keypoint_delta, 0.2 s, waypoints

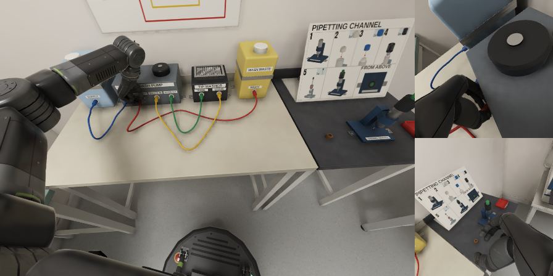R 395 180 221, -31 76 56, 93 13 34, 29, tips 15 25 125, 24 69 125, 7 69 126, -10 41 66, -22 39 59. L -305 431 532, 24 96 10, 96 -25 7, 8, tips 14 -35 124, 23 -59 126, 5 -56 125, -10 -43 56, -22 -42 51. Base. Head 12 46. Camera 483, -2 80 60, 100 3 0

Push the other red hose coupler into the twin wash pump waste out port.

R500500500496500499504501502t500500500i500500500m500500500r500500499l500500500 L501499504494502501509498502t505471487i498516494m500512494r500500500l501501500 B500500500
